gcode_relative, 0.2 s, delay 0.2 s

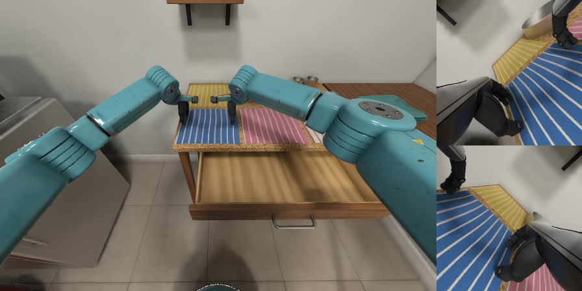R 741 -56 818, 1 0 -100, 100 0 1, 45, tips 15 17 124, 21 77 126, 4 77 125. L 739 140 818, 1 0 -100, -100 -1 -1, 45, tips 15 -17 124, 21 -77 125, 4 -77 125. Base. Head 0 47. Camera 220 0 1203, 68 0 -73, 0 -100 0

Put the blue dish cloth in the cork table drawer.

T1 G91 G1 X0.0 Y-0.8 Z-6.0 A0.0 B-0.3 C0.0 S45.0
T2 G91 G1 X0.1 Y-1.0 Z-6.0 A0.0 B-0.2 C0.0 S44.5
